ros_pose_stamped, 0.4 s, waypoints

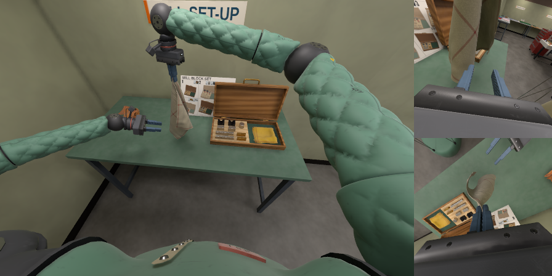R 770 197 1297, 0 -1 -100, 35 94 0, 2. L 687 301 1067, 20 -94 -27, -98 -20 0, 40. Base. Head 3 47. Camera 145 12 1585, 67 3 -74, 5 -100 0
right_pose: {position: {x: 0.7704, y: 0.1974, z: 1.2968}, orientation: {x: 0.177, y: 0.984, z: -0.002, w: 0.001}}
right_gripper: {position: 0.0019}
left_pose: {position: {x: 0.6869, y: 0.3014, z: 1.0666}, orientation: {x: 0.618, y: -0.504, z: 0.468, w: 0.380}}
left_gripper: {position: 0.0404}
base: {forward: 0.0000, left: 0.0000, turn_left: 0.000}
head: {pan: 0.054, tilt: 0.821}

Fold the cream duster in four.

right_pose: {position: {x: 0.7703, y: 0.1974, z: 1.2970}, orientation: {x: 0.176, y: 0.984, z: -0.002, w: 0.001}}
right_gripper: {position: 0.0000}
left_pose: {position: {x: 0.6813, y: 0.2593, z: 1.0702}, orientation: {x: 0.596, y: -0.444, z: 0.536, w: 0.402}}
left_gripper: {position: 0.0374}
base: {forward: 0.0000, left: 0.0001, turn_left: 0.000}
head: {pan: 0.057, tilt: 0.818}
